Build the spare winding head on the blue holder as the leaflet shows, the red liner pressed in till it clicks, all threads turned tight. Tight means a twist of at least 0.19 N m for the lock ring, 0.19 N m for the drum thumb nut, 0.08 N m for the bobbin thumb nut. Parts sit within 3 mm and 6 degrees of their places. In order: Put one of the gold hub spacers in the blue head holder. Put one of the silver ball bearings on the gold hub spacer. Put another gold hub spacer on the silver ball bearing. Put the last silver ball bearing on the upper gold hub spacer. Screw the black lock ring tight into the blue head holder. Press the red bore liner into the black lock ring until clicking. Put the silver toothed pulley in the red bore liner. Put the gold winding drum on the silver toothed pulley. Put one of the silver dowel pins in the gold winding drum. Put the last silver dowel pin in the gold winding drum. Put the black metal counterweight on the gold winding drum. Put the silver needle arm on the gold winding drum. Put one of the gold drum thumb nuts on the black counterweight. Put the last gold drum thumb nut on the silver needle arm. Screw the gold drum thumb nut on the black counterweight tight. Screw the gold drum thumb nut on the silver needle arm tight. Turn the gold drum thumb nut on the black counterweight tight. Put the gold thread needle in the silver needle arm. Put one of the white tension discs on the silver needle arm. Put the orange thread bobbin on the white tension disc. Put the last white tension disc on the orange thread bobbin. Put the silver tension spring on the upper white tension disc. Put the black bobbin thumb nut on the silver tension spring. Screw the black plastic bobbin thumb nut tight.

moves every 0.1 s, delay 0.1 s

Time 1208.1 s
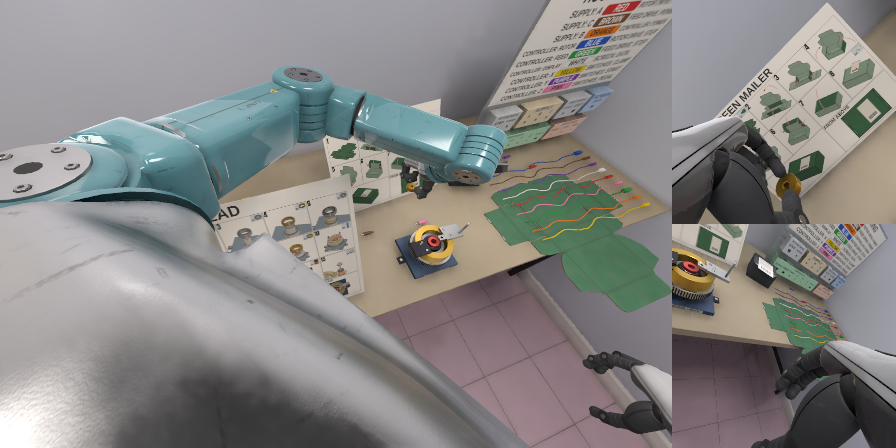C558 R613617238500600500549500587057t515510624i524582625m507583625e609538150 L550609338500600501537501407010t518471607i517436609m506455563e492553333 E539558

L520539473499492500500e528524472
L519538473500492499500e527524469
L517534475501493499500e523520470
L514529479500494500500e520515472
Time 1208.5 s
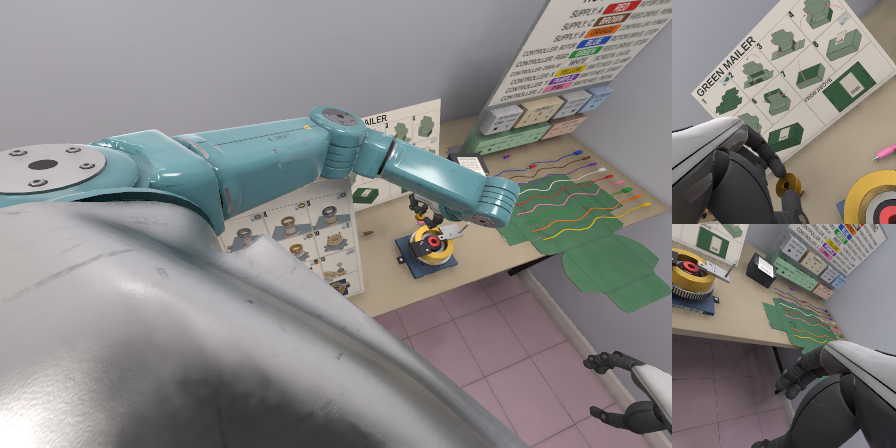C558 R613616237500600500549500587057t515510624i524582625m507583625e609537150 L558625326500600500548500412010t518471607i517437609m506455563e503562320 E539558

L511521486500496500500
L507513491500498499500
L503507495500499499500t500492496i502510494
hold
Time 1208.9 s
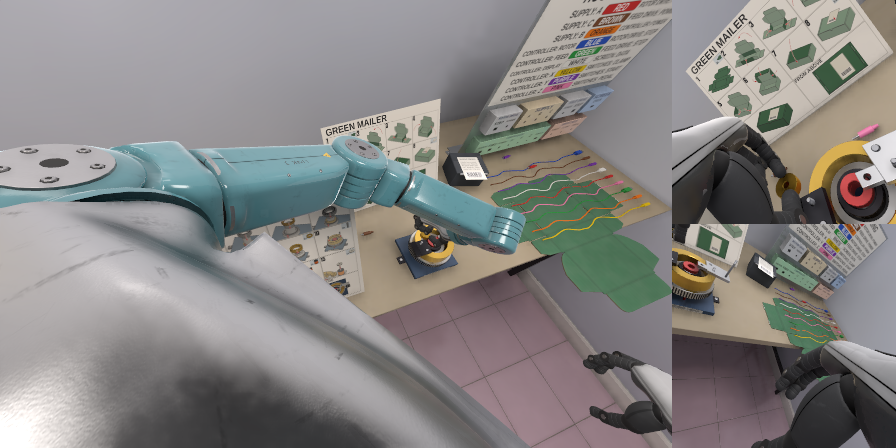C558 R613616237500600500549500587057t515510624i524582625m507583625e609537150 L562633321500600500553500415010t518471607i517436609m506455563e507565313 E539558

hold
hold
L500500500501500499500
L500501500503500499500
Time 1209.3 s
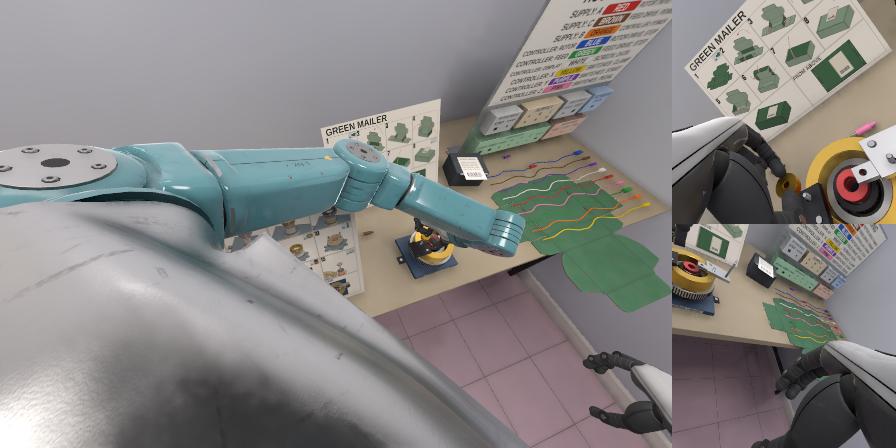C558 R613616237500600500549500587057t515510624i524582625m507583625e609537150 L562633320500600500553500415010t518471607i518436609m506455563e507565313 E539558

L500502500505500498500
L500503499506500497500
L500504499506500497500
L500506499505500498500
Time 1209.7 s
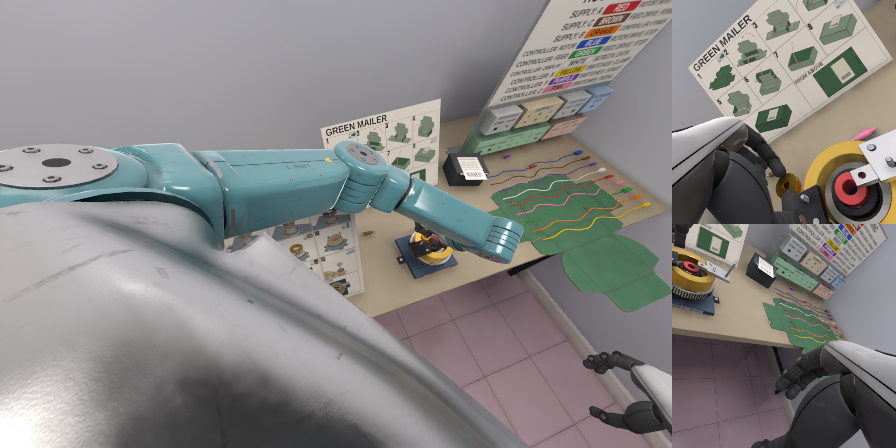C558 R613616237500600500549500587057t515510624i524582625m507583625e609537150 L562634321504600507553504416010t518471607i518436609m506455563e507567313 E539558

L500507499e499509494
L500509500e498510494
L500509500
L500508500
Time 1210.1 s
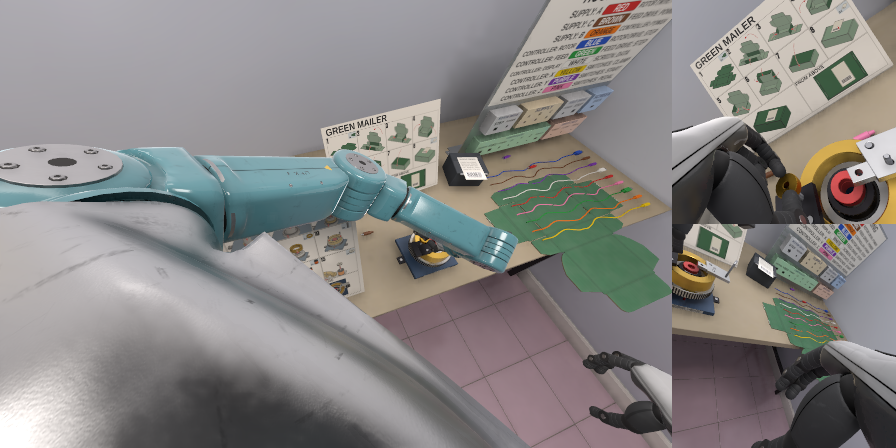C558 R613616237500600500549500587057t515510624i524582625m507583625e609537150 L562638321505599511553506416010t518471607i518436609m506455563e507570310 E539558

L500507500
L500505500
hold
L500500500501500499500
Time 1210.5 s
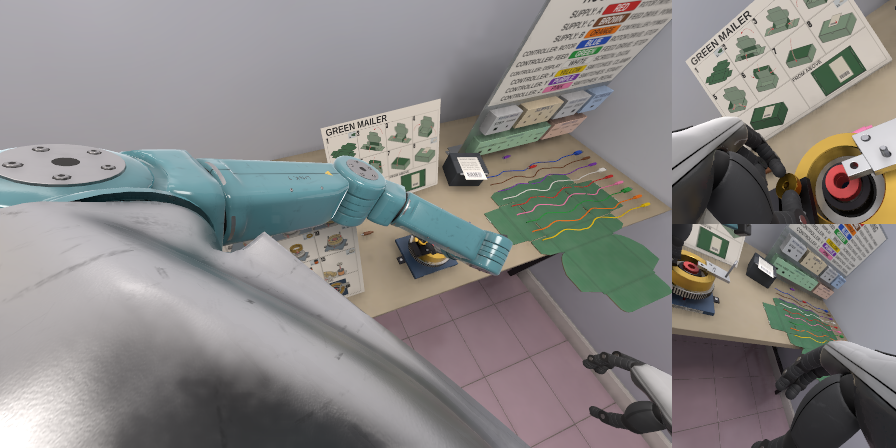C558 R613616238500600500549500587057t515510624i524582625m507583625e609537150 L562640321505599511553506416010t518471607i518436609m506455563e507571309 E539558

hold
L500500500500500500500t499492496
hold
Lt499496498i501505497
Lt501500500i500501500
Lt500501500i500499500
Lt500502500i500498500
Lt500503500i500497500
Lt499504500i499496500
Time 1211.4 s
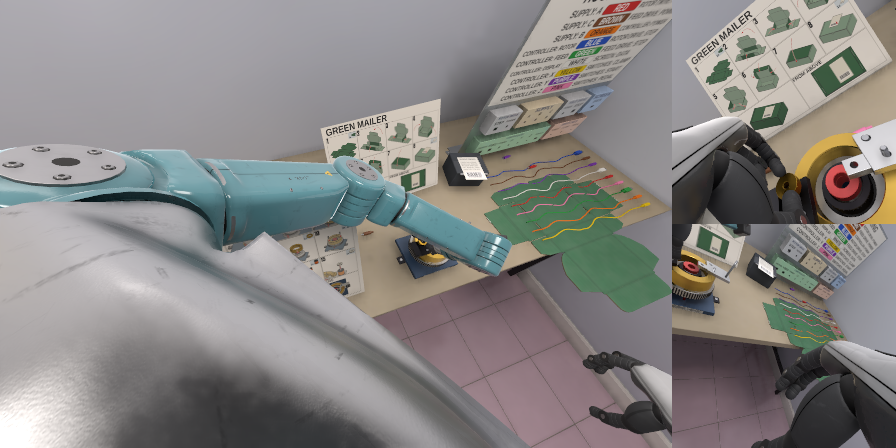C558 R613616237500600500549500587057t515510624i524582625m507583625e609537150 L562640321505599511553506416012t518472607i517435609m506455563e507571310 E539558

Lt499507500i499493499m500501504
Lt499505500m500502507
Lm500502508
Lt499500500i500499500m500500506
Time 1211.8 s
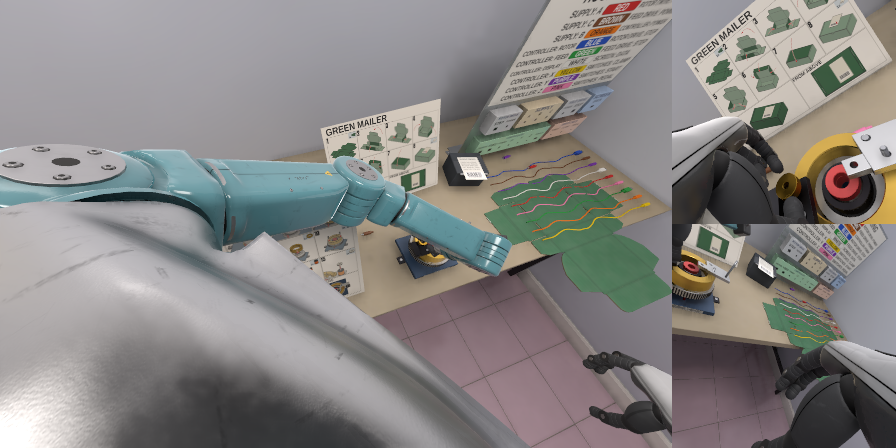C558 R613616237500600500549500587057t515510624i524582625m507583625e609537150 L562640321505599511553506416021t517478607i517428608m506457568e507571310 E539558

Lm500499504
Lm500499503
hold
hold
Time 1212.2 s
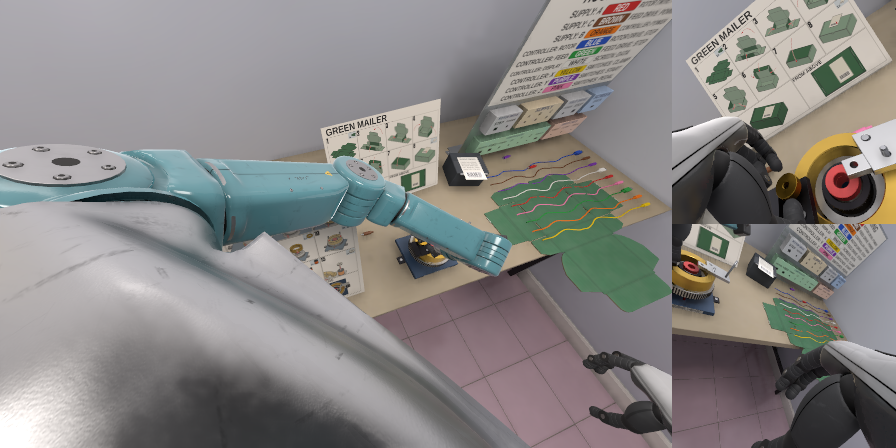C558 R613616237500600500549500587057t515510624i524582625m507583625e609537150 L562640321505599511553506416021t516478607i517428608m506456574e507571310 E539558

L500498500
L500494501
L502487503500501500500
L505480506500502501500
L509473512499505501500
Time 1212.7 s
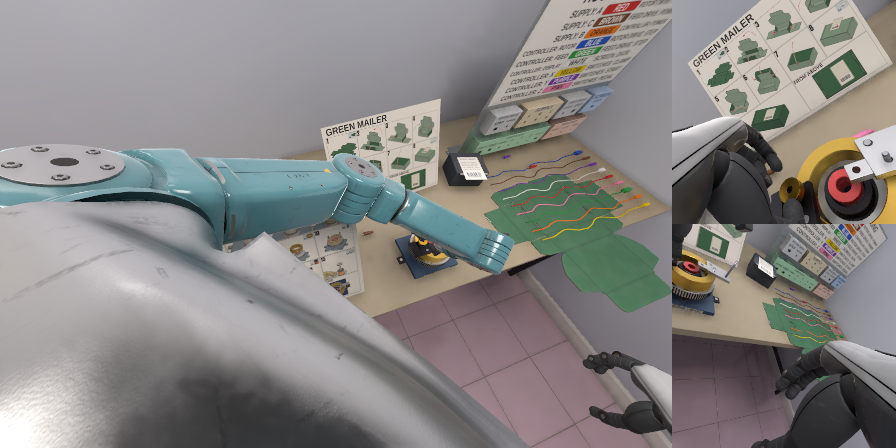C558 R613616237500600500549500587057t515510624i524582625m507583625e609537150 L563636321505599511553507415021t516478607i517428608m506456574e507569312 E539558

L514467519499507501500
L516465525499510502500
L516465529499513503500
L509468529499518502500e492475523
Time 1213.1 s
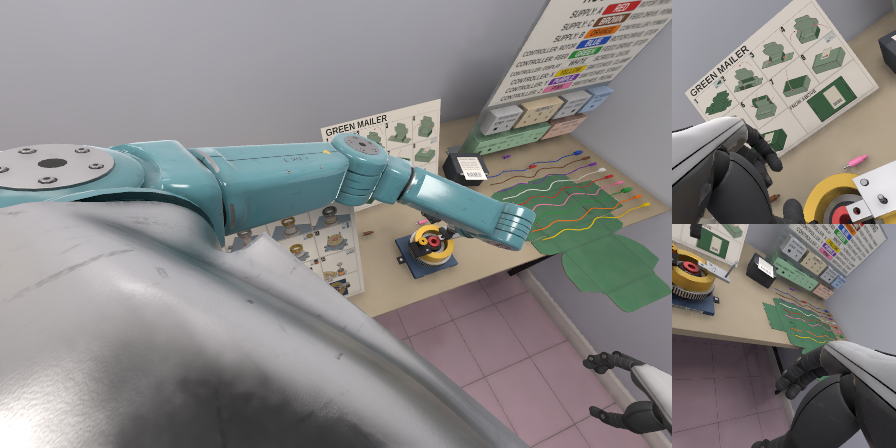C558 R613616237500600500549500587057t515510624i524582625m507583625e609537150 L568623330504600509542507409021t516478607i517428608m506456574e507560317 E539558

L499474526499522502500e479477531
R499500500 L486481523499526502500
L477487520500529502500
L472490518500531502500
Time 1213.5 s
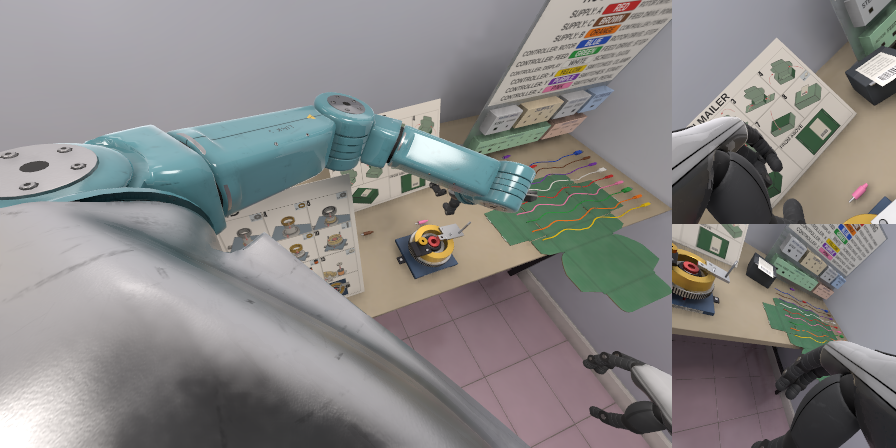C558 R613616237500600500549500587057t515510624i524582625m507583625e609537150 L566612340503600507509506401021t516478607i517428608m506456574e495552331 E539558

L469491517500532503500
L469491517500532503500e444482526
L469491517500532502500e442480521
L470491517500532502500
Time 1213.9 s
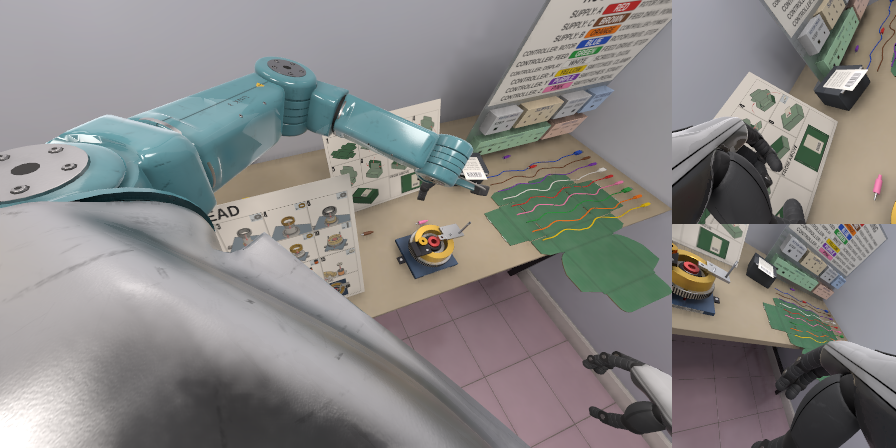C558 R613616237500600500549500587057t515510624i524582625m507583625e609537150 L554609348503600506463507407021t516478607i517428608m506456574e471545343 E539558

L470491517499532502500
L470491518499532502500
L469491518499533502500
L469491517500533502500e457480497
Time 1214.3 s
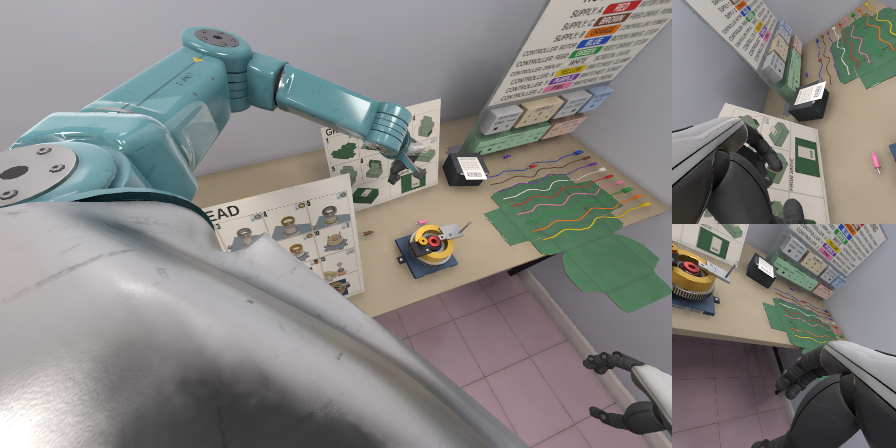C558 R613616237500600500549500587057t515510624i524582625m507583625e609537150 L541605355502600505425505434021t516478607i517428608m506456574e448539345 E539558

L469491518500532502500
L469495516499531502500
L467501513499528501500
L465508508500526501500
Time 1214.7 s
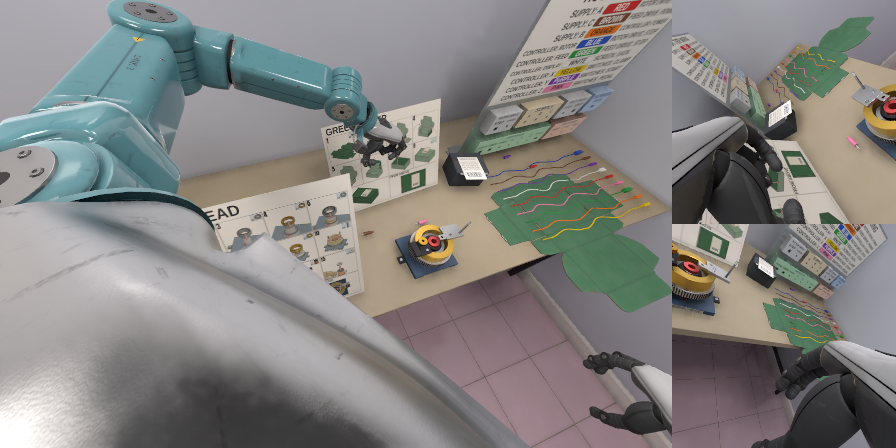C558 R613616237500600500549500587057t515510624i524582625m507583625e609537150 L528602362502600504403502475021t516478607i517428608m506456574e434533343 E539558

L461517503500524501500
L458525498499522501500
L455531495499520501500
L454533493500519501500
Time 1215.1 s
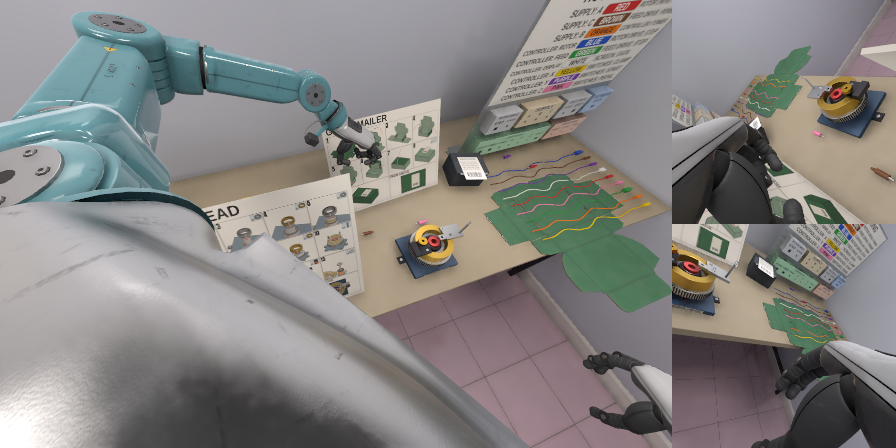C558 R613616237500600500549500587057t515510624i524582625m507583625e609537150 L511610363502600503400502507021t516478607i517428608m506456574e423538339 E539558

L454534493500519501500
L454534492500520501500e487508492
L454534493499520501500
L454534493499519501500
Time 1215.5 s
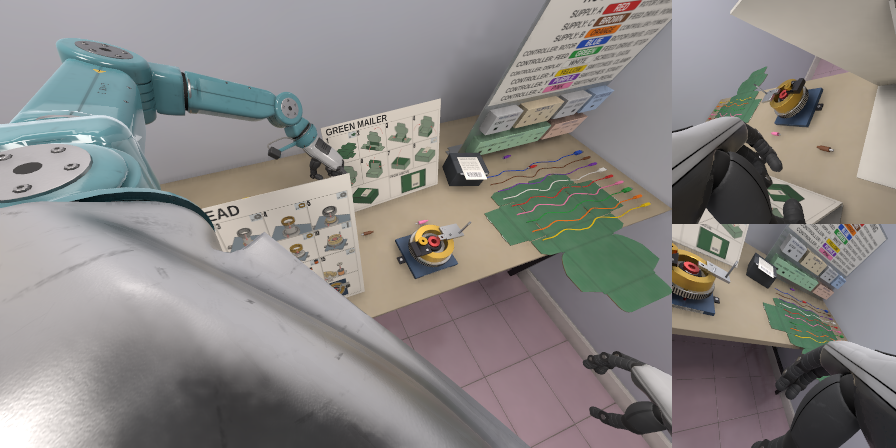C558 R613616237500600500549500587057t515510624i524582625m507583625e609537150 L491624359501600502406501534021t516478607i517428608m506456574e417542335 E539558

L454534493500519501500
L455534493500519501500
L455534493500519501500
L457532493500518501500
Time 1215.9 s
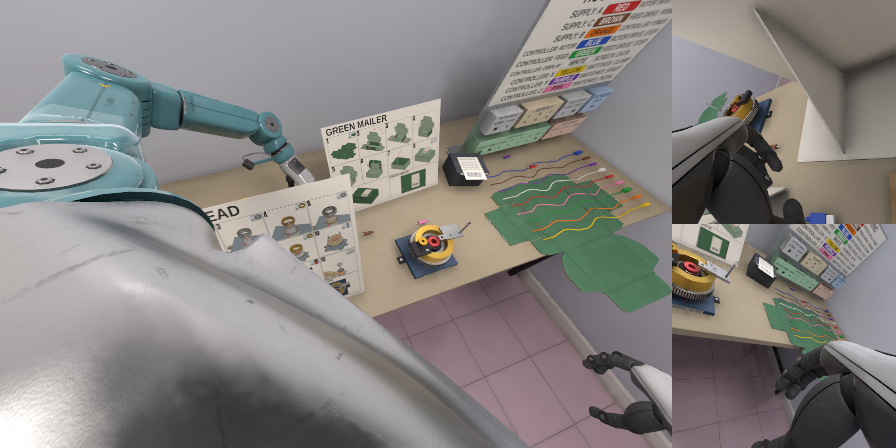C558 R613616237500600500549500587057t515510624i524582625m507583625e609537150 L472639357501600501419500558021t516478607i517428608m506456574e416547334 E539558

L461529494499516501500
L469523495499513501500
L479516497500509501500
L487509498501506501500
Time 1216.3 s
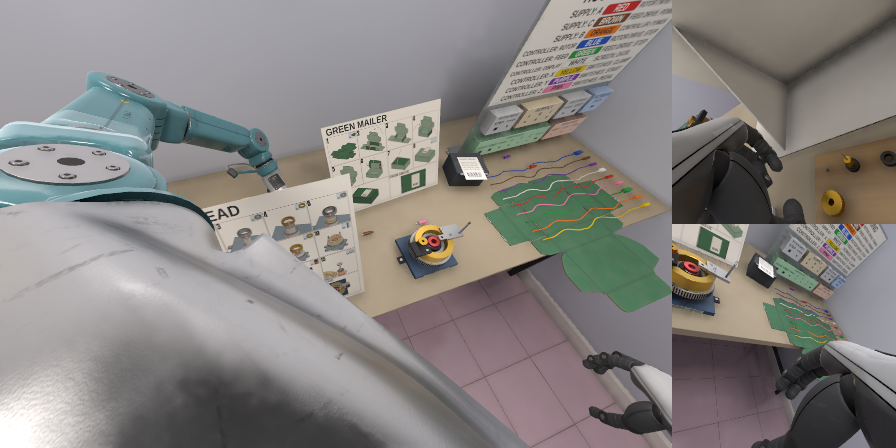C558 R613616237500600500549500587057t515510624i524582625m507583625e609537150 L457650354500600500433501574021t516478607i517428608m506456574e417552333 E539558

hold
hold
hold
L500503500
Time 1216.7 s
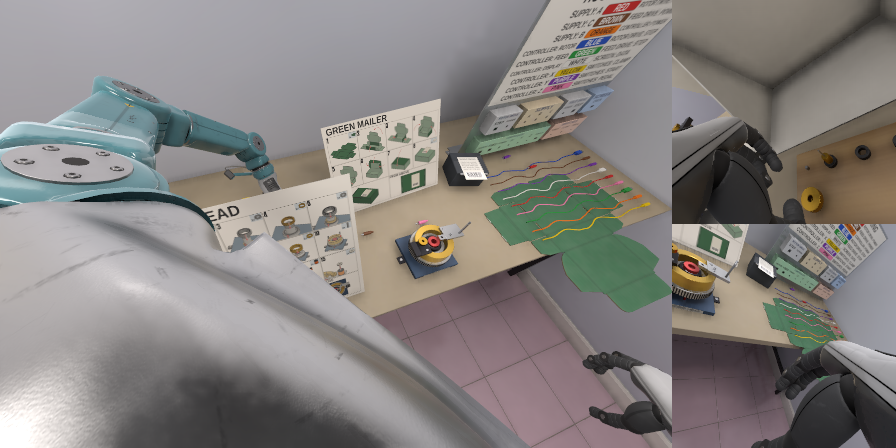C558 R613616237500600500549500587057t515510624i524582625m507583625e609537150 L455651354500600500436500577021t516478607i517428608m506456574e417552333 E539558

L500506500
L500510500
L500512501e509507503
L500514501e511509504
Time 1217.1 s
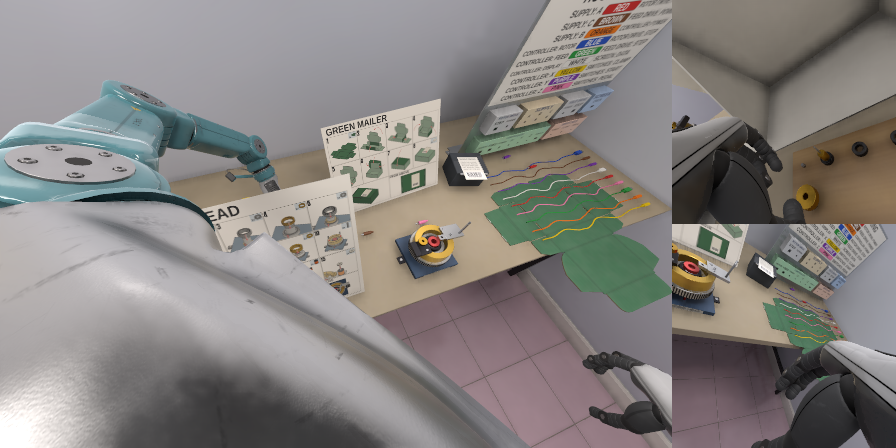C558 R613616237500600500549500587057t515510624i524582625m507583625e609537150 L455655354500600500436500577021t516478607i517428608m506456574e420555334 E539558

L501515501
L500515500
L500513499t500498500i500503500
L500510500t500498499i500502499
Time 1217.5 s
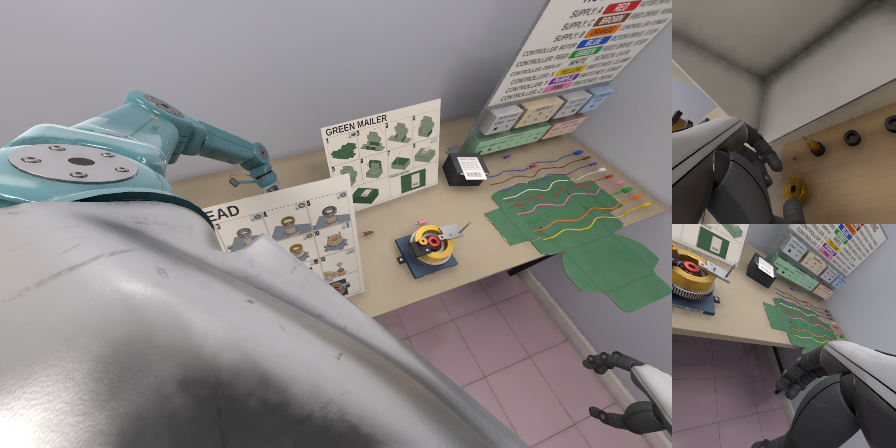C558 R613616237500600500549500587057t515510624i524582625m507583625e609537150 L455661354500600500436500577021t516478607i517428608m506456574e424559334 E539558

L500507500t500498500i500502500
Lt500498499i500502499
L500501500t501496499i501505499m500500497
Lt501497500i501503500m500500501
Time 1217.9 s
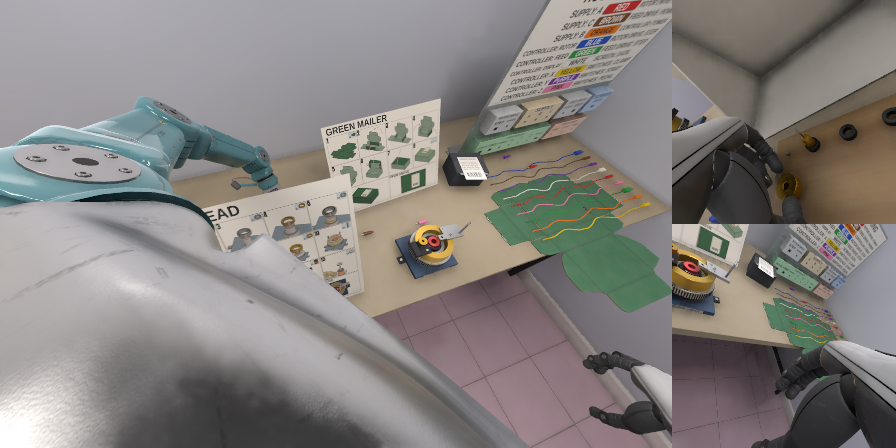C558 R613616237500600500549500587057t515510624i524582625m507583625e609537150 L455663354500600500436500577016t517475606i517432607m506456573e425561334 E539558

Lt501497501i501504501m500500501
Lt500498501i500504501
Lt500497500i500504500
Lt500500499i500505500
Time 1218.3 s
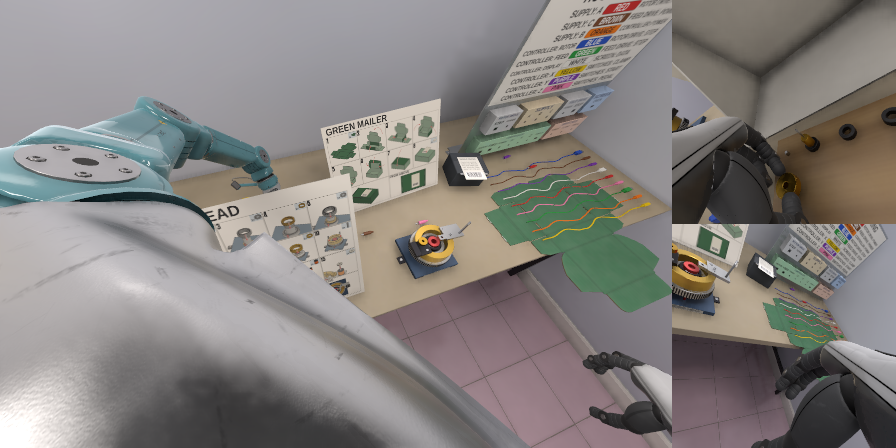C558 R613616237500600500549500587057t515510624i524582625m507583625e609537150 L455663354500600500436500577011t517472607i518436608m506456574e425561334 E539558

Lt500499499i500502499
Lt500498498i500503498m500500498
Lt501496499i501504498m500500497
hold
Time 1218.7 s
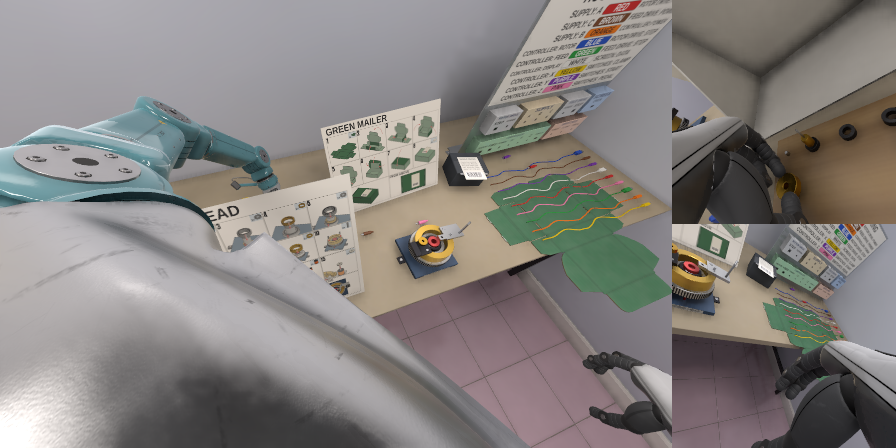C558 R613616237500600500549500587057t515510624i524582625m507583625e609537150 L455663354500600500436499577010t517472606i518437607m506456573e425561334 E539558

Lt500496499m500500497
Li501505498m500500497
Lt500495498i501506498m500500497
L500499500
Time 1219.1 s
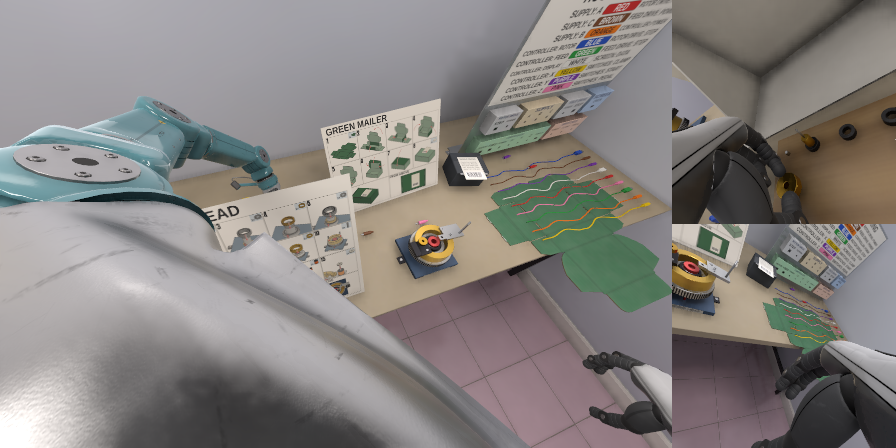C558 R613616237500600500549500587057t515510624i524582625m507583625e609537150 L455663354500600500436499577010t517471607i518437608m506456569e425561334 E539558

L500497500t501494497i501507497m500500497
L501492500499499500500t501493496i501509496m500500497
L502485500
L507480502500498499500t501491496m500499498
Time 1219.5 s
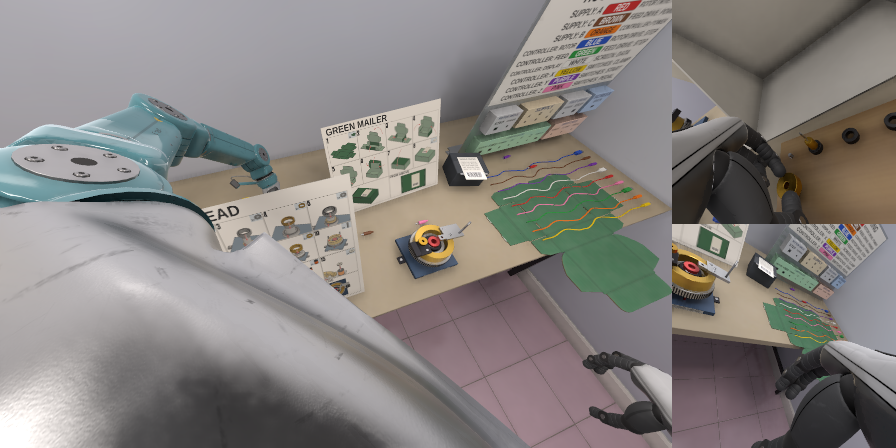C558 R613616237500600500549500587057t515510624i524582625m507583625e609537150 L455659354500600500435500576010t518471607i518437608m507456566e423558334 E539558

L514476503500495500500i502510495m500499498
L524473505500492500500
L532472506500489500500
L537472507500486500500
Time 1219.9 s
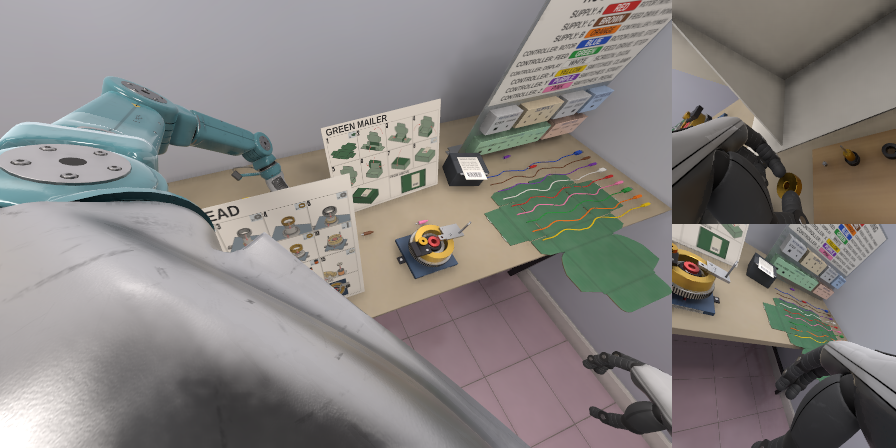C558 R613616237500600500549500587057t515510624i524582625m507583625e609537150 L464648356500600500427500569010t518471607i518437608m507455564e419552335 E539558

L540472508500485499500
L542472508500485499500
L542471508499485500500m500500499
L542471508499485500500
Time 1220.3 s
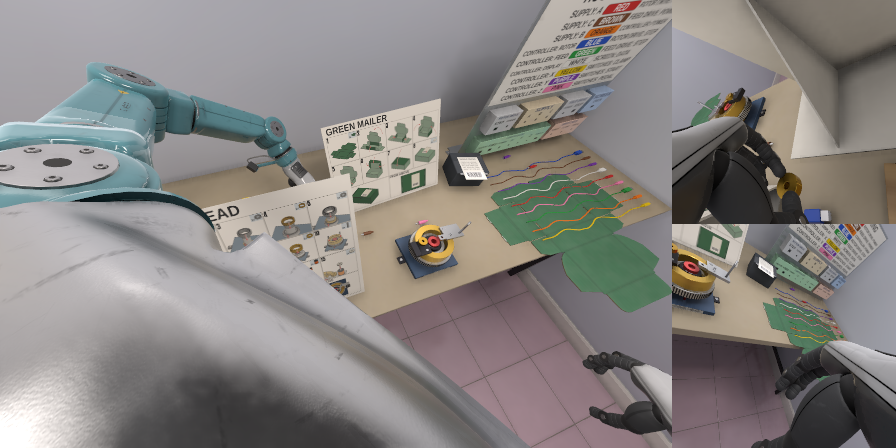C558 R613616237500600500549500587057t515510624i524582625m507583625e609537150 L482637359500600500414500551010t518471607i518437608m507455564e420548336 E539558

L542472508500485499500e511488508
L542472508500485499500e512487508
L541471508500485500500
L541472508500486500500
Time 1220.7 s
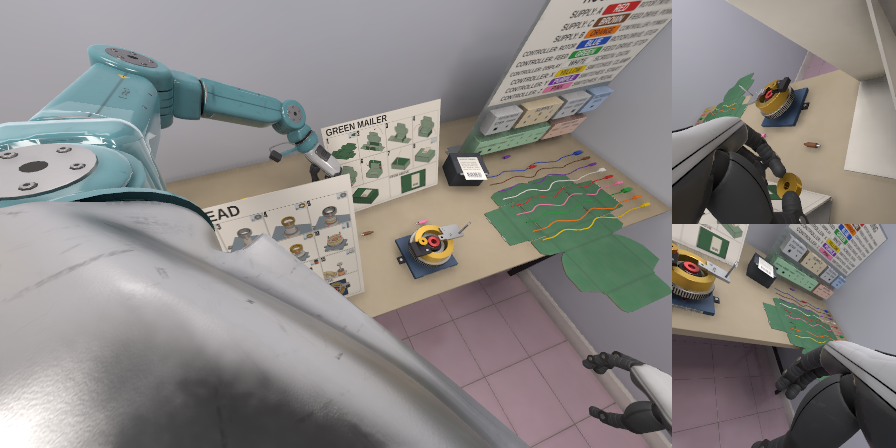C558 R613617237500600500549500587057t515510624i524582625m507583625e609537150 L499625362500600500405500531010t518471607i518437608m507455563e425543339 E539558

L542472508500486500500
L542472508500485500500
L542471508500485500500
L541473506500484499500
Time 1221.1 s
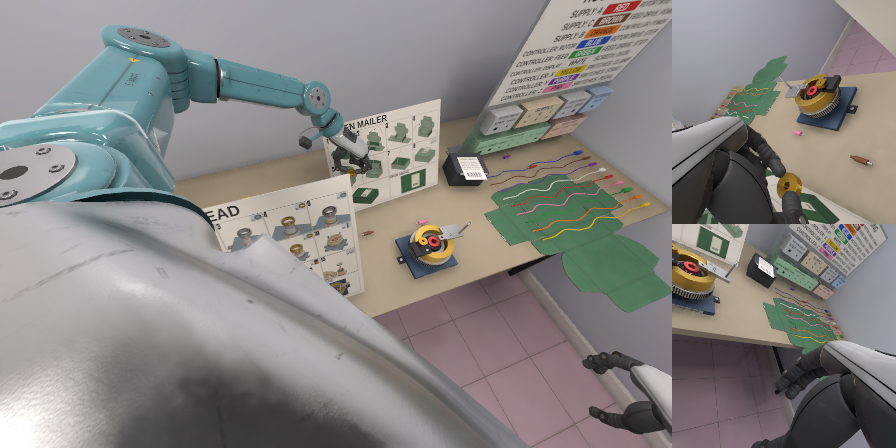C558 R613616237500600500549500587057t515510624i524582625m507583625e609537150 L517613366500600500401500511010t518471607i518437608m507455563e434538343 E539558

L541477503500483499500e526481507
L541486498500482500500
L542494492500480500500
L540502485500480500500
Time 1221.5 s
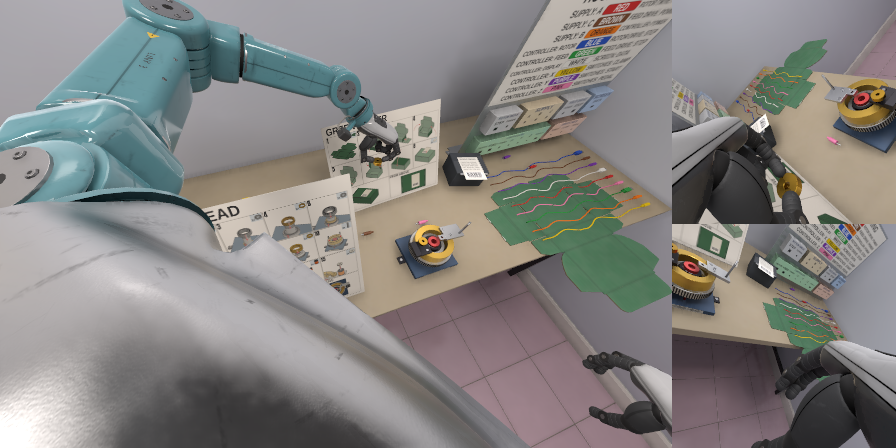C558 R613616237500600500549500587057t515510624i524582625m507583625e609537150 L534607365500600500401500485010t518471607i518437608m507455563e447530345 E539558

L537508481500480500500e535499502
L535512478500479500500
L537515477500476499500
L539516475501475499500
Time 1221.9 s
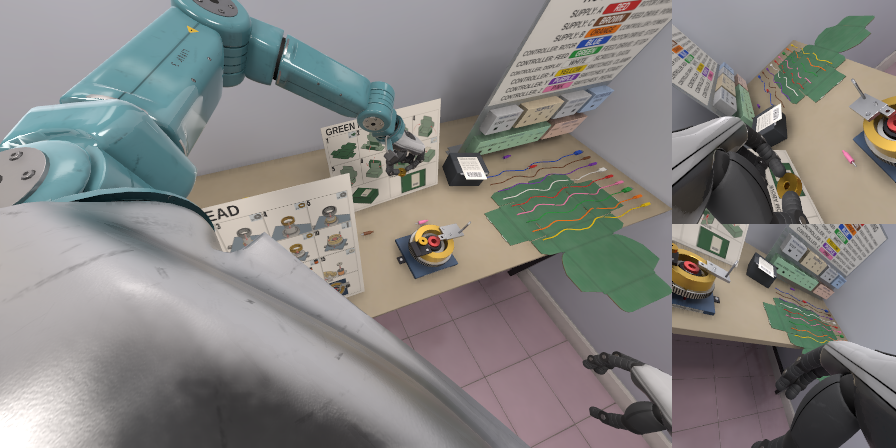C558 R613616237500600500549500587057t515510624i524582625m507583625e609537150 L550611356500600499410499456010t518471607i518437608m507455563e462532345 E539558

L539519473501474499500
L537521472500473499500
L535523471500472500500e554524480
L534524471500471500500e557523473
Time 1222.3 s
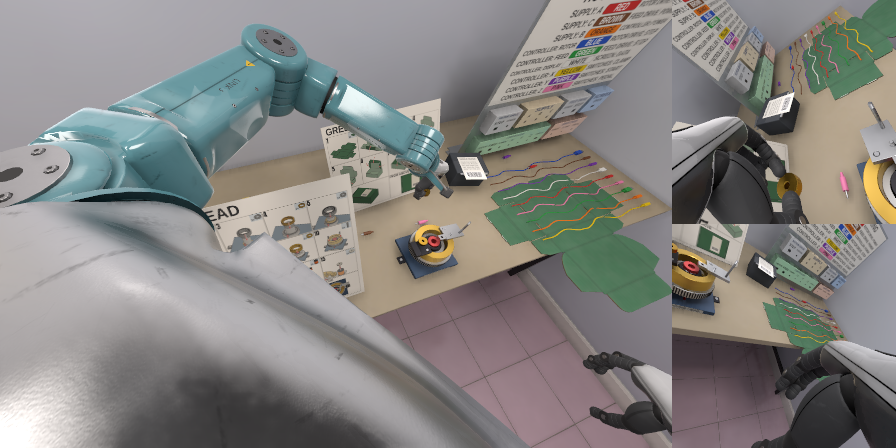C558 R613616237500600500549500587057t515510624i524582625m507583625e609537150 L565619344500600499433500426010t518471607i518437608m507455563e482542340 E539558

L534524470501471500500
L533524470501472500500
L529521473500475500500
L524518477500478500500
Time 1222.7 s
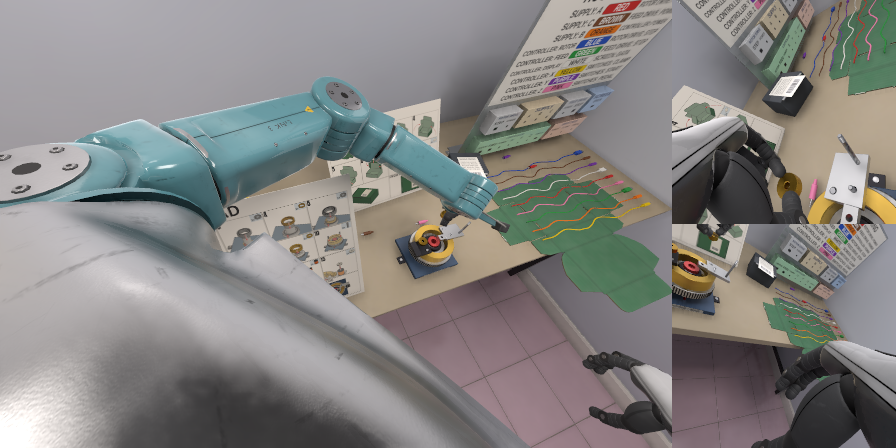C558 R613616237500600500549500587057t515510624i524582625m507583625e609537150 L579629332500600500467500406010t518471607i518437608m507455563e504553324 E539558

L517513484500484500500
L510508490500491500500e515514476
L504504496500496500500
hold
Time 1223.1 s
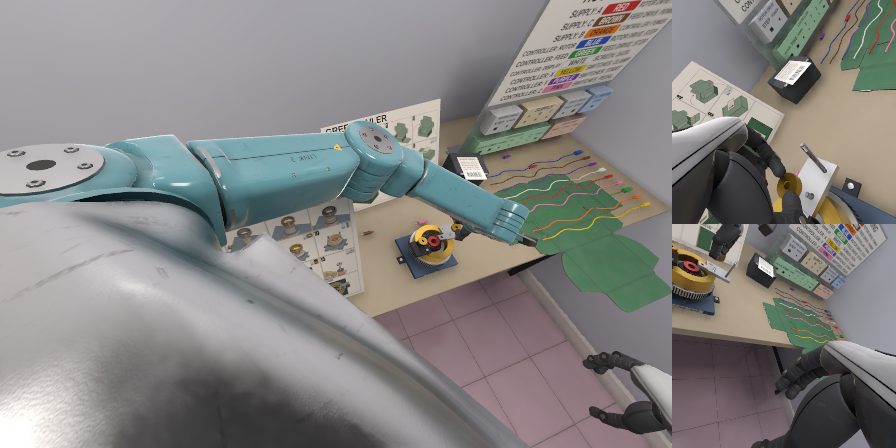C558 R613616237500600500549500587057t515510624i524582625m507583625e609537150 L584633327500600499483499402010t518471607i518437608m507455563e511559313 E539558

R500500500
L500500500501500500500t500491495
hold
hold
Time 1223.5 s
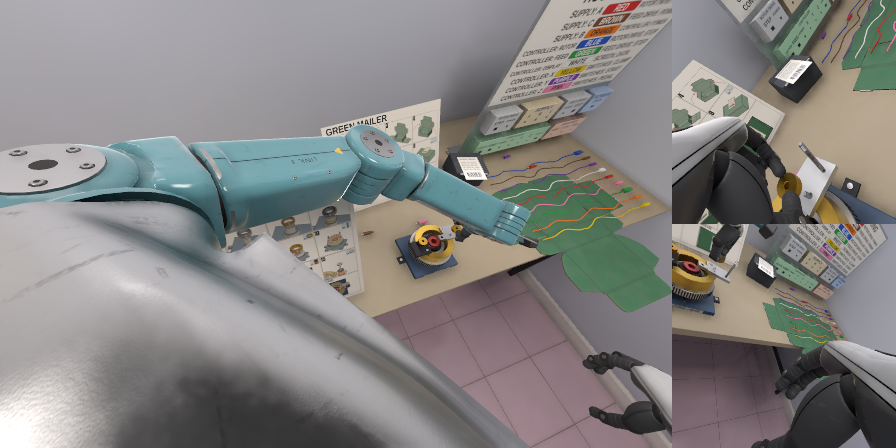C558 R613616237500600500549500587057t515510624i524582625m507583625e609537150 L584633327500600500483500401010t517471607i518437608m507455563e512559312 E539558

L500501501
L500503501
L500505501e498507497
L500508500e498510496
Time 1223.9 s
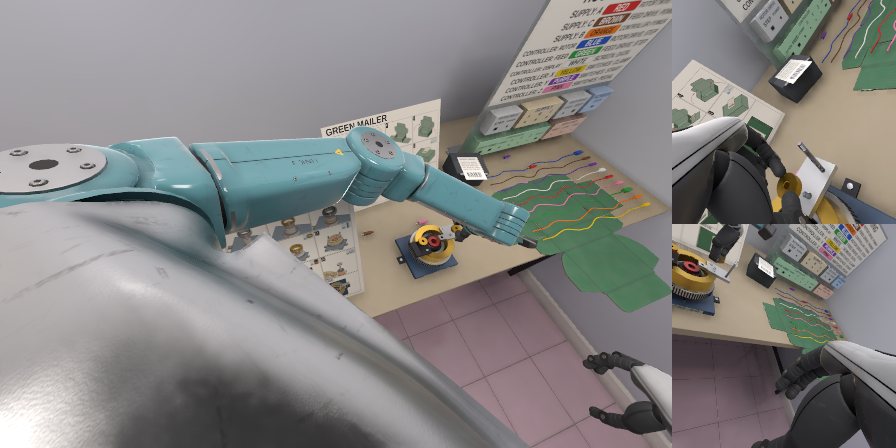C558 R613616237500600500549500587057t515510624i524582625m507583625e609537150 L584634327500600500483500401010t517471607i518437608m507455563e511561312 E539558

L500509500e499510495
L500509500e499509495
L500509500e499508494
L500508500e500507494
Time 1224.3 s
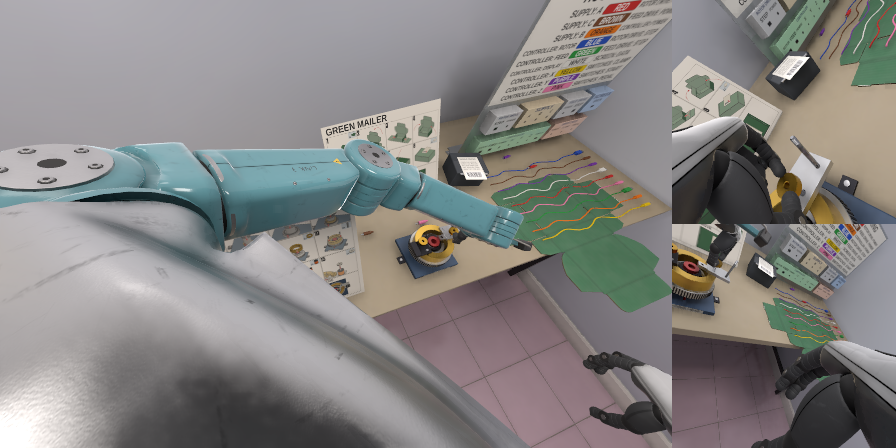C558 R613616237500600500549500587057t515510624i524582625m507583625e609537150 L584638328500600500483500401010t517471607i518437608m507455563e511564309 E539558

L500507500e500507495
L500505500e499506497
Le499504498
hold
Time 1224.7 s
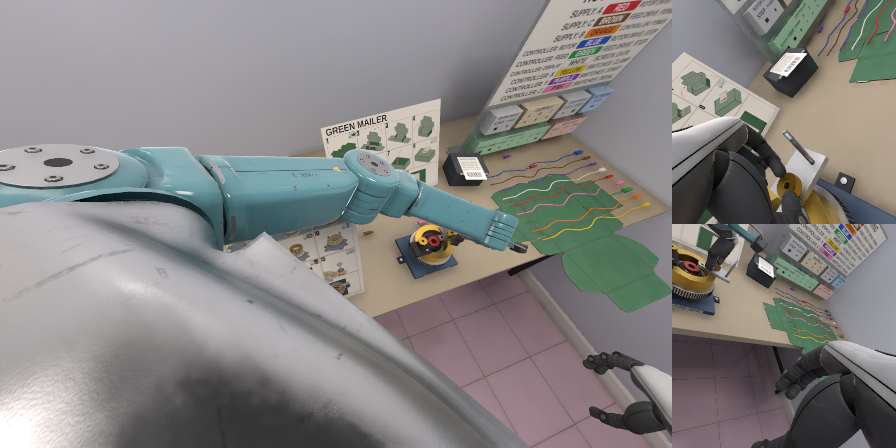C558 R613616237500600500549500587057t515510624i524582625m507583625e609537150 L584640327500600500483500401010t517471607i518437608m507455563e511567308 E539558

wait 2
Rt500499500i500502500m500499499
Rt500494501i498508501m499486494
Rt500486501i495516501m498468477
Rt500481499i494519499m499464459
